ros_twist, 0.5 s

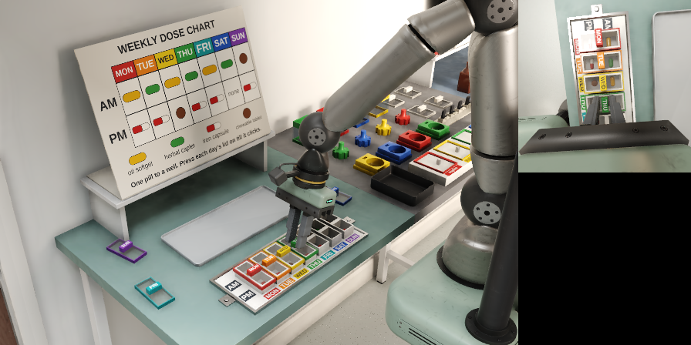R 289 289 894, 0 26 -97, 100 0 0, 17. Base. Camera -356 1006 1616, 62 -60 -51, -70 -72 -1

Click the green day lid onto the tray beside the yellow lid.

twist: {linear: {x: 0.000, y: 0.003, z: -0.033}, angular: {x: 0.00, y: 0.00, z: 0.00}}
gripper: {position: 0.017}
cmd_vel: {linear: {x: 0.000, y: 0.000}, angular: {z: 0.000}}
